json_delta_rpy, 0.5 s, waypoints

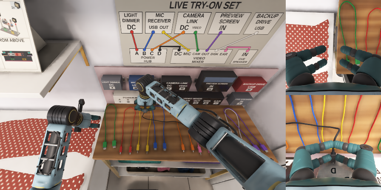R 548 -10 69, 6 0 -100, 0 100 0, 0, tips 19 -5 109, 19 6 108, -19 11 108, -19 -12 108. L 435 271 107, 37 0 -93, 0 -100 0, 28, tips 19 22 109, 19 -22 109, -19 -22 109, -19 22 109. Base. Head 0 49. Camera 129 1 671, 66 0 -75, 0 -100 0

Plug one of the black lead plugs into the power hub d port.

{"right": {"position": {"x": 11.0, "y": -0.2, "z": -1.2}, "rotation": {"roll": 0.0, "pitch": 0.4, "yaw": -0.7}, "thumb": {"thumb_x": 0.0, "thumb_y": 9.6, "thumb_z": -8.1}, "index": {"index_x": 0.0, "index_y": -14.1, "index_z": -11.7}, "middle": {"middle_x": 0.0, "middle_y": -14.0, "middle_z": -11.6}, "ring": {"ring_x": 0.0, "ring_y": 14.0, "ring_z": -11.6}}, "left": {"position": {"x": 0.5, "y": -0.3, "z": 0.0}, "rotation": {"roll": 0.0, "pitch": 0.3, "yaw": 0.0}, "thumb": {"thumb_x": 0.0, "thumb_y": 0.7, "thumb_z": 0.6}, "index": {"index_x": 0.0, "index_y": 0.3, "index_z": -0.1}, "middle": {"middle_x": 0.0, "middle_y": 0.3, "middle_z": -0.1}, "ring": {"ring_x": 0.0, "ring_y": -0.3, "ring_z": -0.1}}, "base": {"forward": 1.0, "left": 0.3, "turn_left": 0.0}}
